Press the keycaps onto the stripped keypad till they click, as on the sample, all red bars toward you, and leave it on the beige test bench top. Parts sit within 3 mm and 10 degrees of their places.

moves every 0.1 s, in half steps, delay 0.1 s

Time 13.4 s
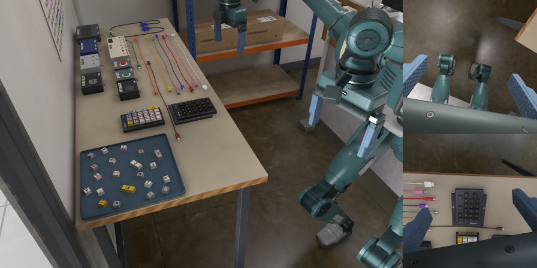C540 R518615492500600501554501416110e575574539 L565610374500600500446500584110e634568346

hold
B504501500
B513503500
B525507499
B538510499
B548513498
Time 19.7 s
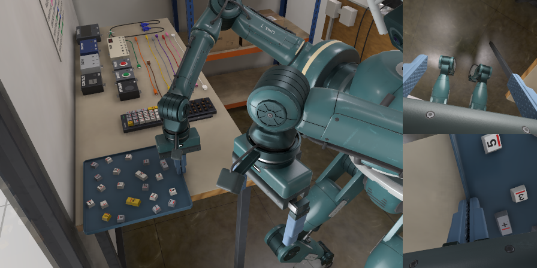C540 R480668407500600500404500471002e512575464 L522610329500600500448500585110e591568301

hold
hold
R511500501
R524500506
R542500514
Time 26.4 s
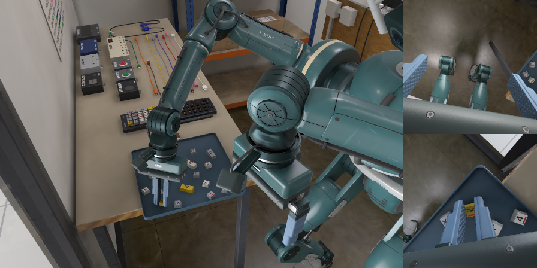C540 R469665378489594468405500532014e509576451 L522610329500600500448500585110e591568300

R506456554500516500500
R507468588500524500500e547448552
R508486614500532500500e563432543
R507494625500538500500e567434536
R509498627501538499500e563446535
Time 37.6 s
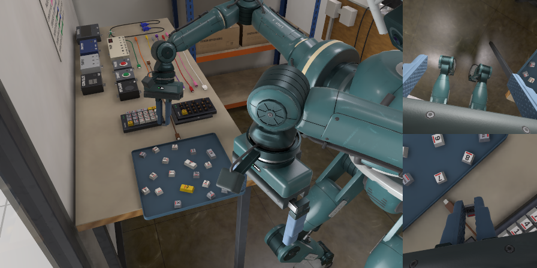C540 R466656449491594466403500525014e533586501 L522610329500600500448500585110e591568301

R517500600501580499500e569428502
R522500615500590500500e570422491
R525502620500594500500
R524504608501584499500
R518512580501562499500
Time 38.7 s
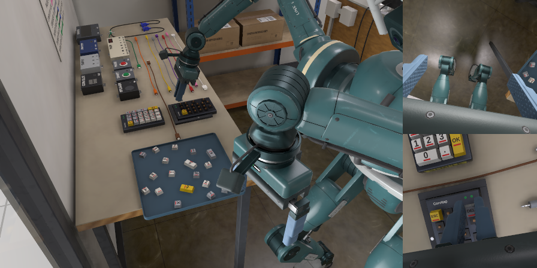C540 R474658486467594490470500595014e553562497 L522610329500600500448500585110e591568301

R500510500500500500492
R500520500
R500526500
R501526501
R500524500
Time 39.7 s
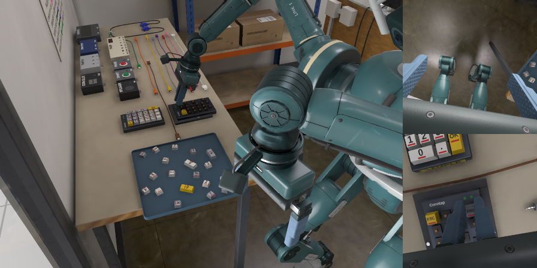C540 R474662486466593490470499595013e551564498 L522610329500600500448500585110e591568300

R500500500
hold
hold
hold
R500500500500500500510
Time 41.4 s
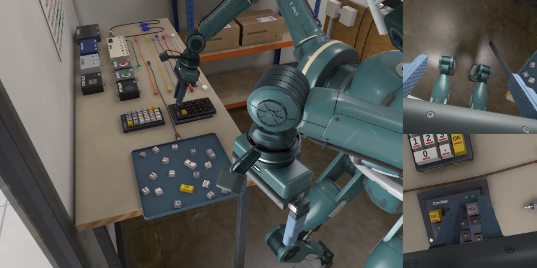C540 R474659485468594489467500594023e553563498 L522610329500600500448500585110e591568301

R474494429500422500500
R468496408500400500500
R470498409500400500500e438584518
R473500416500406500500e432588505
R481500434499424501500e439598504
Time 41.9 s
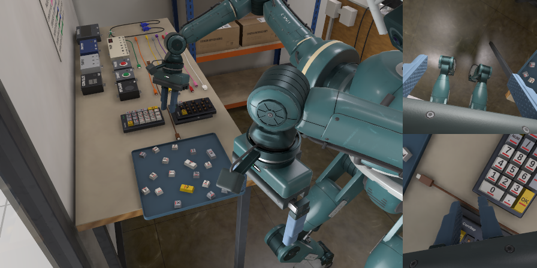C540 R466657464485594470410500544023e544580505 L522610329500600500448500585110e591568301

R489500461499454501500e466584507
R493498480500474503500e479564503
R495498483501480501500e482564500
R495500480500480500500e476612494
R494502487500482500500e473650482
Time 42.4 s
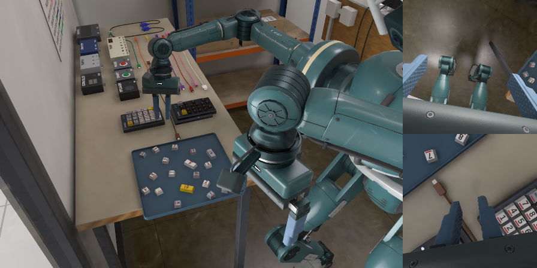C540 R464657455497594466400500507023e534601506 L522610329500600500448500585110e591568301

R495504494500486500500e476616473
R495498486500484500500
R497498484500482500500
R494500484500482500500e477530472
R494502484500482500500e478534469
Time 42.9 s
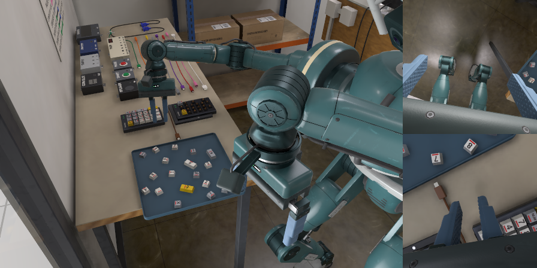C540 R462657451503594466400500492023e527626500 L522610329500600500448500585110e591568301

R494500484500482500500
R493500480500476500500
R487502461500454500500
R480502442500432500500
R477500432501420501500e437490409
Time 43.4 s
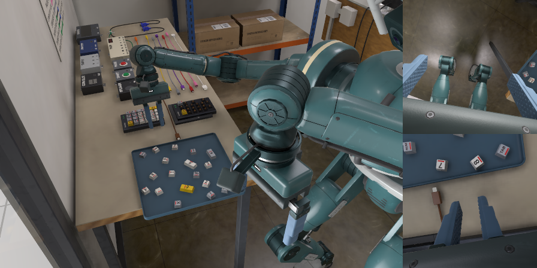C540 R460658443514594468408500461023e519632489 L522610329500600500448500585110e591568301

R477500432500416503500e441462416
R474498435499416501500e449440419
R475508442499428501500e459446424
R480524456500444503500e472472433
R487526474500464503500
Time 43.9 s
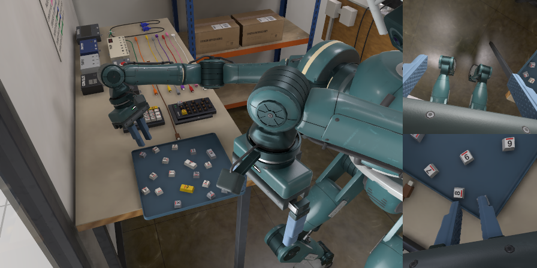C540 R453659426531594485456500410023e504623466 L522610329500600500448500585110e591568301

R495514488499484501500
hold
hold
hold
R501510499
R503518495
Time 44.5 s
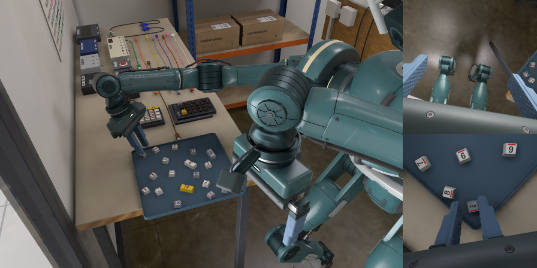C540 R452662424532594488467500406023e503622460 L522610329500600500448500585110e591568300

R502520496e503502506
R500516497500498500500e500496503
R500510500e500494503
R501504499500500500500e499498501
R500500500
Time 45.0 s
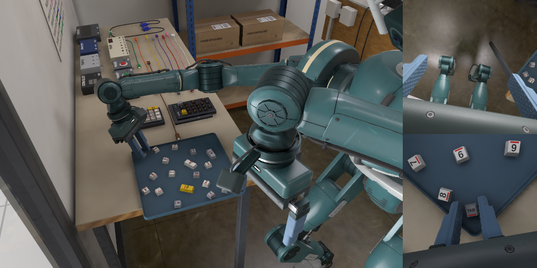C540 R452666423532594489468500405023e503622461 L522610329500600500448500585110e591568301

hold
R500500500500500500494
hold
R500500500500500500494
R500500500500500500494
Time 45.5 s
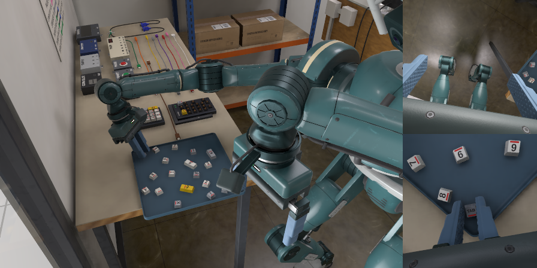C540 R453666423532594489467500405017e503623461 L522610329500600500448500585110e591568301

R500500500500500500495
hold
R500496500500500500495
R500484500
R500470503500504500500
R509460516500524500500e506480537
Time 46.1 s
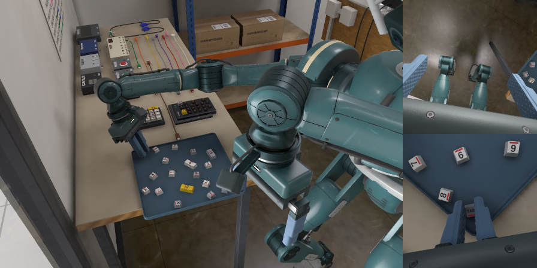C540 R453664423532594489467500406014e503621461 L522610329500600500448500585110e591568301

R518456532500548500500
R528468555500578500500
R534484571500600497500
R537494577500610497500
R537498577499610499500
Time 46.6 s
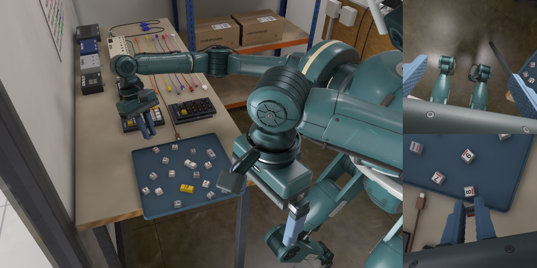C540 R458656434521594474423500436014e512620482 L522610329500600500448500585110e591568301

R537498577499612499500
R535500581499612499500
R535500584499614499500
R534500583499610499500e604430550
R525500558499576499500
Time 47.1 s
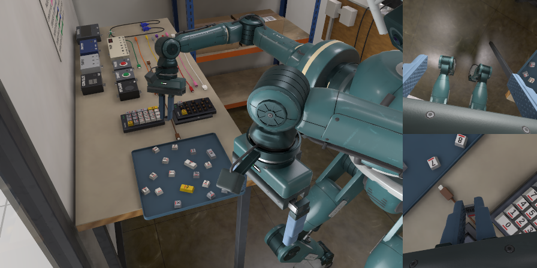C540 R468656456488594468406499535014e540605510 L522610329500600500448500585110e591568301

R513500529499538499500
R504502513501518499500
R502500511501512499500
R504500510500512500500
R505500512500514500500
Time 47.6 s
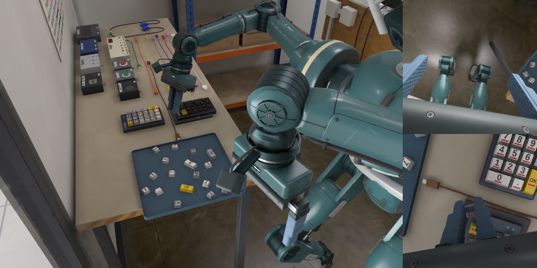C540 R472656465476594475428500569014e551598514 L522610329500600500448500585110e591568301

R505500512500514500500
R505500512500514500500
R504500510500512500500e509478498
R505500512500512500500e510452491
R509502513499514499500e510418478
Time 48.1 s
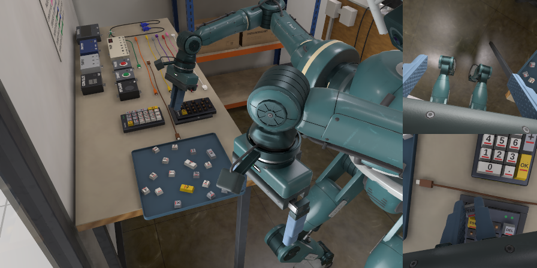C540 R473656468473594478437500578014e554595514 L522610329500600500448500585110e591568301

R505500509500514500500e501394459
R500498506501512501500e494412457
R501500507500512500500e493446468
R504500510500514500500e501460477
R505500512500514500500e500460476
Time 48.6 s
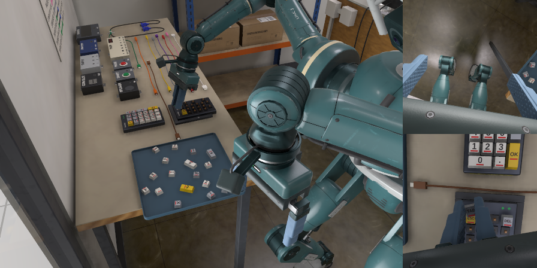C540 R474656470471594482447500585014e554574506 L522610329500600500448500585110e591568301

R506502513500514500500e496454466
R510510520500526500500e488434441
R513514526500536500500e480428427
R507510520500526500500e484456450
Re494486481
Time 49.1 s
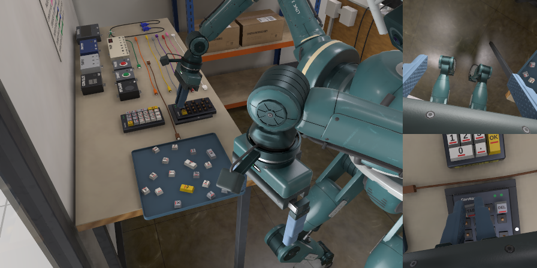C540 R476658475468594488466500594014e552559493 L522610329500600500448500585110e591568301

hold
hold
R501506499
R501514501
R501516501
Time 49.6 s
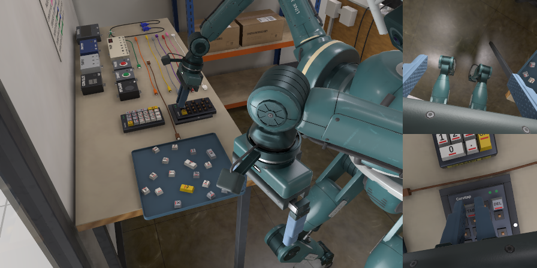C540 R477658476467594490470500595014e551557491 L522610329500600500448500585110e591568301

R500510500
hold
hold
hold
R500500500500500500510
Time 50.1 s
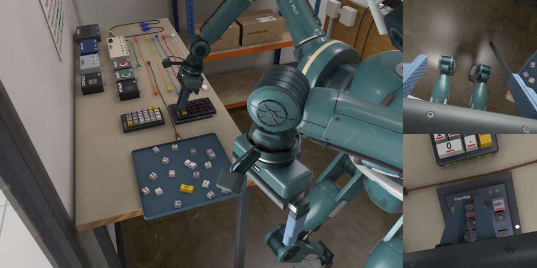C540 R477661477467594490470500595014e550558491 L522610329500600500448500585110e591568301

hold
hold
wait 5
R500494500
R500482500
R500480492500488500500
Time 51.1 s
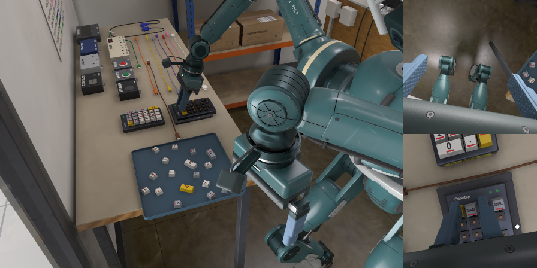C540 R477660477467594490470500595024e550558491 L522610329500600500448500585110e591568301

R504488478500468500500
R509498462500442500500
R513500448500418500500
R515500438500402500500
R518500436501398501500e480566537
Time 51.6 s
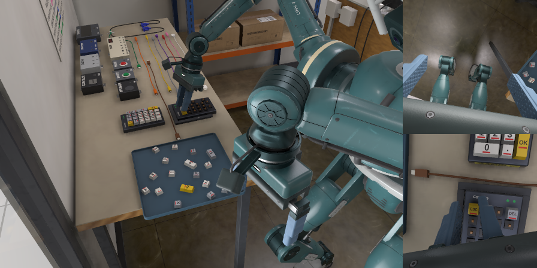C540 R479658469474594478435500576024e554565500 L522610329500600500448500585110e591568301

R519500437501396501500e468562524
R520498439500396500500e455566516
R519500440500398500500e446572508
R520500442500396500500
R517500453500414500500
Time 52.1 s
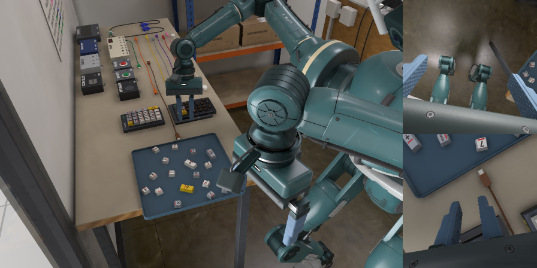C540 R483658452503594466400500490024e544584506 L522610329500600500448500585110e591568301

R510500472500446500500
R506500486500470500500
R505500488500476500500
R505502488500476500500e483544496
R503502489500478500500e482530492
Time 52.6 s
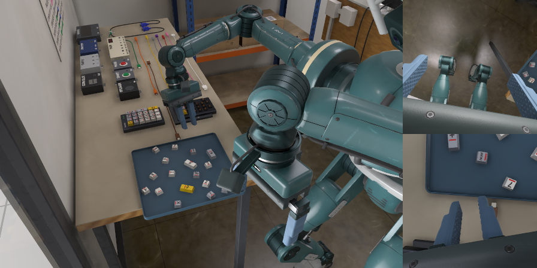C540 R486658443520594473419500441024e533602505 L522610329500600500448500585110e591568301

R503500489500478500500e482494486
R504500486500476500500
R505498482500470500500e480440472
R509498471500446500500e467420449
R512500457500418500500
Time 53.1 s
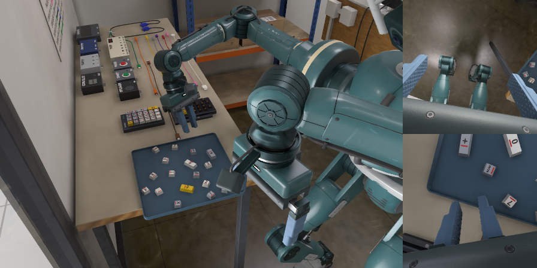C540 R487658441526594478434500425024e530596501 L522610329500600500448500585110e591568301

R514502447500404500500
R513504448499402499500
R511516461497420500500
R506528473499446501500
R502522487500472500500
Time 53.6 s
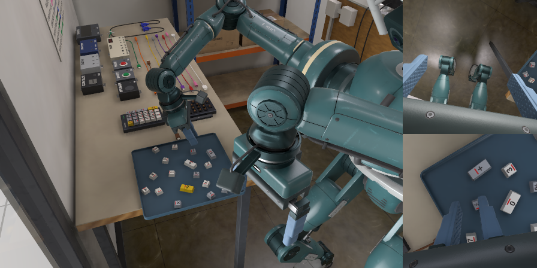C540 R490659429534594503508500400024e517582481 L522610329500600500448500585110e591568301

hold
R500500500
hold
hold
hold
R500512503
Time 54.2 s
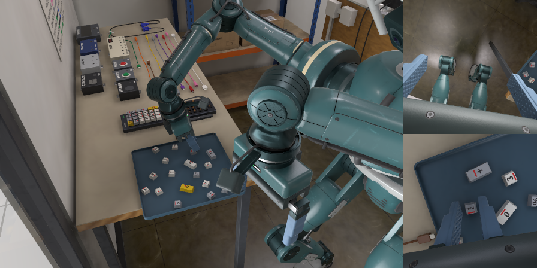C540 R490662427534594507520500402024e515581477 L522610329500600500448500585110e591568301

R500520506
R500522503
R500516500
R500508500
hold
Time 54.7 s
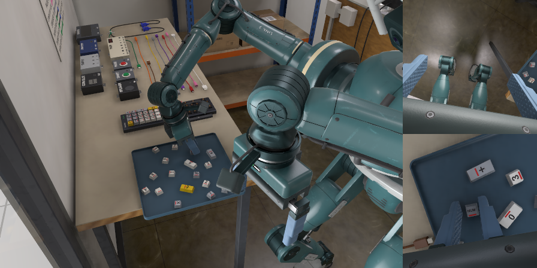C540 R491666427534594507520500402024e514583477 L522610329500600500448500585110e591568301

hold
R500500500499500501494
hold
R500500500500500500494
hold
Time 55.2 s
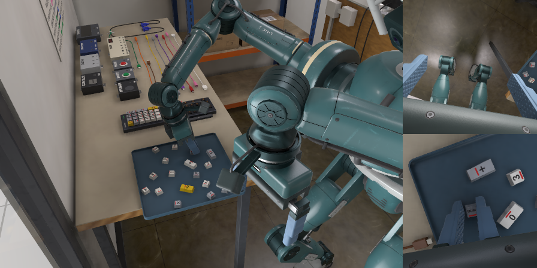C540 R491666428533594507520500402018e514583478 L522610329500600500448500585110e591568301

R500500500500500500495
hold
R500498500500500500495
R500486500
R500472500500502500500
R500460508500520500500
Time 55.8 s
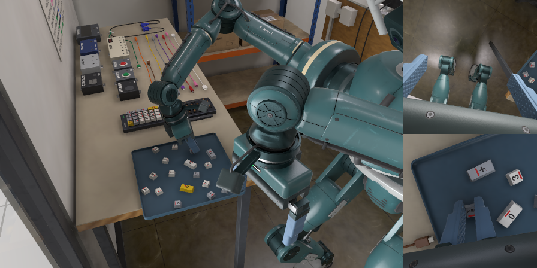C540 R490664428533594507520500402014e515583478 L522610329500600500448500585110e591568301

R499456520501544499500
R497468535500572500500
R495484542500590500500
R495494539499584499500
R494498535501570499500
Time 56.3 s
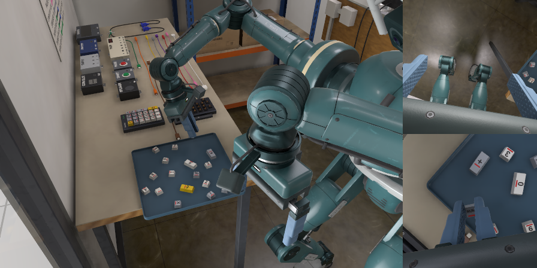C540 R490656436531594485457499410014e526588495 L522610329500600500448500585110e591568301

R494500532501562499500e539572559
R496500528501552499500e529592547
R496502517501536499500e518556526
R497500511500528500500e522482513
R498498513501528501500e525446507
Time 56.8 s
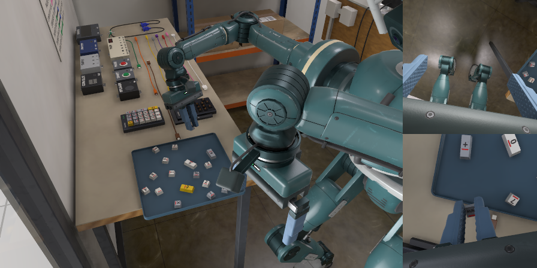C540 R488656441523594474425500434014e532603505 L522610329500600500448500585110e591568301

R498498515500530500500e528440504
R498500515500528500500e521450500
R496500514500528500500e523460501
R495500521500542500500
R491500538500572500500
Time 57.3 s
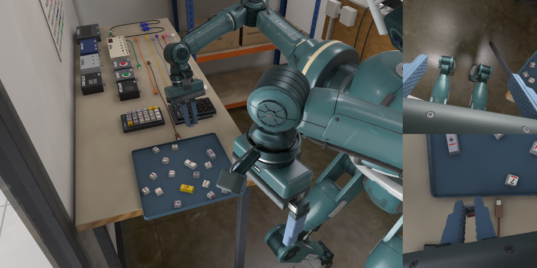C540 R488656446513594468407500462014e540587506 L522610329500600500448500585110e591569301

R487500549500594500500
R487500555500602500500
R487500557500602500500
R488500559500602500500e540424467
R488500559501602499500
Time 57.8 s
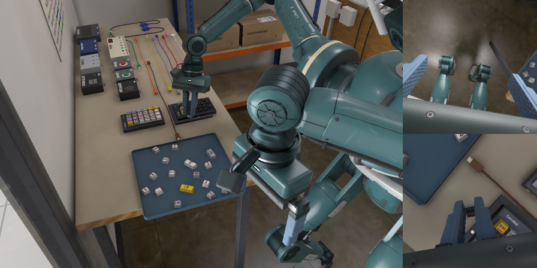C540 R485656459485594469410500543014e553572504 L522610329500600500448500585110e591569301

R488502559501602499500
R490504552500590500500
R495510539499566501500
R497512524500540500500
R498510510500518500500
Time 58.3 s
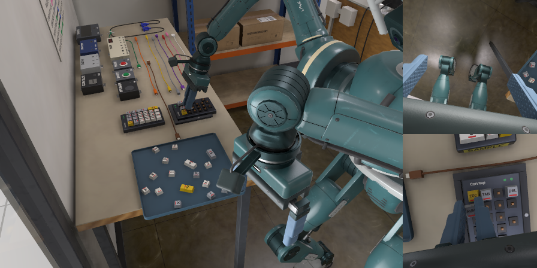C540 R483657473468594488466500594014e555554490 L522610329500600500448500585110e591568301

hold
R500500500
hold
R500504500500500500492
R500512500
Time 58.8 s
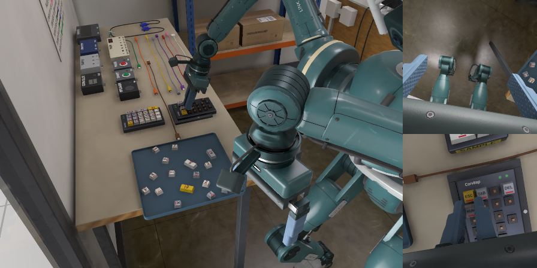C540 R483658473467594490470500595014e553553487 L522610329500600500448500585110e591568301

R500520500
R500524500
R500526500
R500526500
R500530503
